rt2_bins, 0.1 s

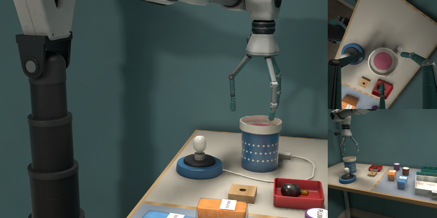R 551 176 162, 0 0 -100, 99 11 0, 128, tips 0 -70 200, 61 35 200, -61 35 200. Base. Camera 823 -1137 505, -37 89 -25, 92 38 -1

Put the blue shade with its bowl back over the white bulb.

0 129 128 114 128 128 128 69 128 128 128 128 128 128 128 128 128 128 128 128
